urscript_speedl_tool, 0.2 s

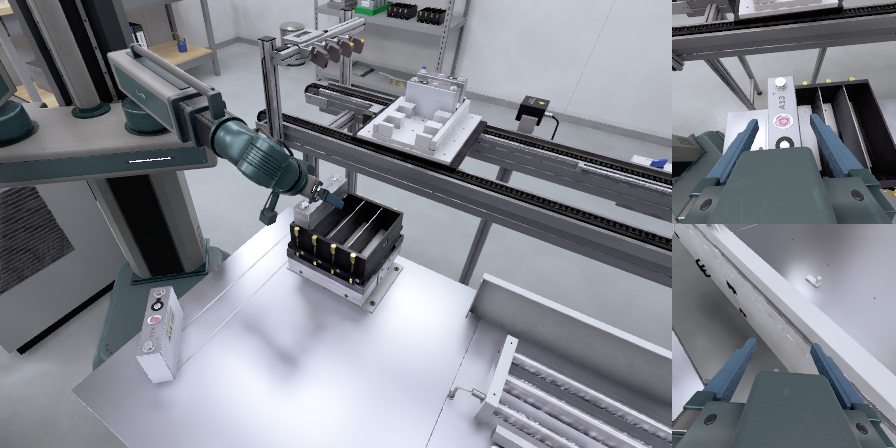R -633 496 193, 15 71 -69, -98 0 -22, 80. L -21 502 649, 37 73 57, 84 0 -54, 76. Camera 690, 1 67 75, 100 -2 0

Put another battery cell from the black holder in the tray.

speedl(in_tool([0.000, 0.000, 0.000, 0.00, 0.00, 0.00]), a=5) # right
rq_move(0) # right
speedl(in_tool([0.000, 0.000, 0.000, 0.00, 0.00, 0.00]), a=5) # left
rq_move(141) # left
